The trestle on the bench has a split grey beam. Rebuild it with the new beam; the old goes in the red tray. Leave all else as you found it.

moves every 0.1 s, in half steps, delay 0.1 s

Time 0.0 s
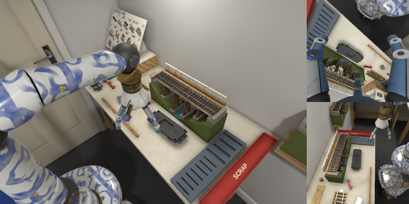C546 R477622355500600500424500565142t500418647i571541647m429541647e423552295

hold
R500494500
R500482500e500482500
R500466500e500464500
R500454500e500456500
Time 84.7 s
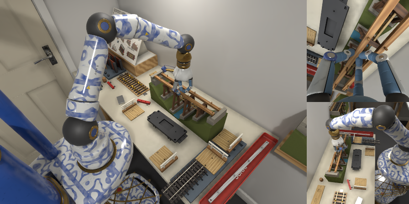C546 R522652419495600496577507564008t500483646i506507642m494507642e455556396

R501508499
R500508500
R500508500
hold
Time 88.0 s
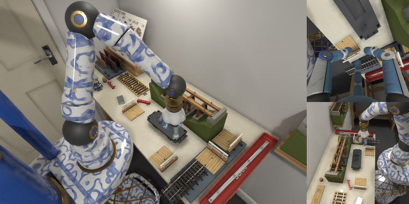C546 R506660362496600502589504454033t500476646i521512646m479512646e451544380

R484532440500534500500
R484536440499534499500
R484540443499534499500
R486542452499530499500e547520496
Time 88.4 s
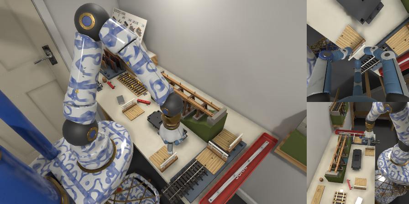C546 R503667349497600503573504432033t500475646i521512646m479512646e460546378

R491536467499518499500e540520500
R495528483500508500500e530514499
R497516494500504500500e514508497
hold
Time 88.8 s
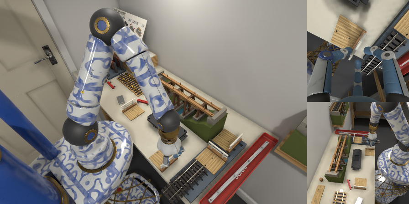C546 R501675343498600503564504423033t500475646i521512646m479512646e466549378

hold
hold
R503502500503500503500
R503508500508498506500
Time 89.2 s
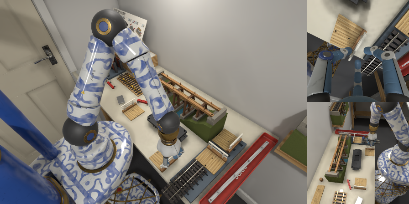C546 R501675343497600503563504423033t500475646i521512646m479512646e467550377

R503522500510498507500
R503534500510500507500
R503548500
R500560500
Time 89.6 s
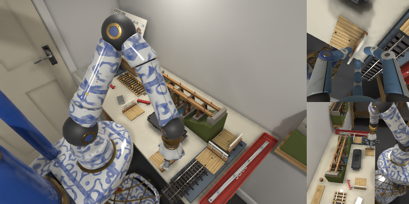C546 R502681343492599510563512424033t500476646i521512646m479512646e477555375

R499548501500500500500
R497528500
R497514500
hold
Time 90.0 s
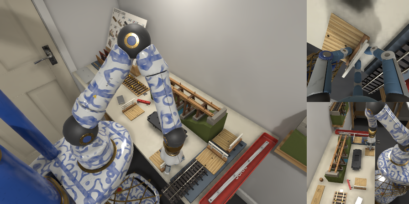C546 R501690343492599510563513424033t500475646i521512646m479512646e483560375

hold
Rt500502500i498499500m502499500
Rt500504500i496498500m503498500
Rm503498500
Rt500504500i496498500m504498500
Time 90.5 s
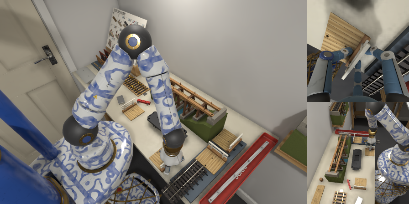C546 R501690343492599510563513424028t500478646i519511646m481511646e483560375

Rt500504500i496498500m504498500
Ri496498500
Rt500500499i499499499m501499499
Rt500504498i495496497m505497497
